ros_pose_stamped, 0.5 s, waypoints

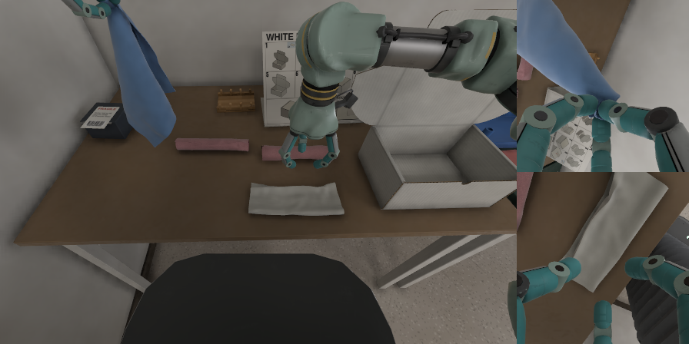R 448 -100 169, 0 0 -100, -100 0 0, 46, tips 0 -31 147, 27 15 146, -27 15 146. L 553 253 433, 69 0 -73, 44 80 42, 5, tips 0 4 144, 11 -7 147, -11 -8 148. Base. Head 0 50. Camera 103 1 533, 64 0 -77, 0 -100 0
right_pose: {position: {x: 0.4484, y: -0.1002, z: 0.1688}, orientation: {x: 0.707, y: -0.707, z: 0.001, w: 0.001}}
right_gripper: {position: 0.0457}
right_thumb: {thumb_x: 0.0000, thumb_y: -0.0309, thumb_z: 0.1467}
right_index: {index_x: 0.0270, index_y: 0.0154, index_z: 0.1463}
right_middle: {middle_x: -0.0266, middle_y: 0.0152, middle_z: 0.1463}
left_pose: {position: {x: 0.5533, y: 0.2532, z: 0.4329}, orientation: {x: 0.297, y: 0.881, z: 0.120, w: 0.349}}
left_gripper: {position: 0.0047}
left_thumb: {thumb_x: 0.0000, thumb_y: 0.0044, thumb_z: 0.1443}
left_index: {index_x: 0.0108, index_y: -0.0071, index_z: 0.1471}
left_middle: {middle_x: -0.0111, middle_y: -0.0081, middle_z: 0.1475}
base: {forward: 0.0000, left: 0.0000, turn_left: 0.000}
head: {pan: 0.001, tilt: 0.873}

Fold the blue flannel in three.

right_pose: {position: {x: 0.4485, y: -0.1002, z: 0.1690}, orientation: {x: 0.707, y: -0.707, z: 0.000, w: 0.001}}
right_gripper: {position: 0.0458}
right_index: {index_x: 0.0270, index_y: 0.0155, index_z: 0.1462}
right_middle: {middle_x: -0.0267, middle_y: 0.0152, middle_z: 0.1462}
left_pose: {position: {x: 0.5249, y: 0.2433, z: 0.4248}, orientation: {x: 0.318, y: 0.878, z: 0.125, w: 0.336}}
left_gripper: {position: 0.0000}
left_thumb: {thumb_x: 0.0000, thumb_y: 0.0010, thumb_z: 0.1424}
left_index: {index_x: 0.0098, index_y: -0.0058, index_z: 0.1465}
left_middle: {middle_x: -0.0099, middle_y: -0.0055, middle_z: 0.1466}
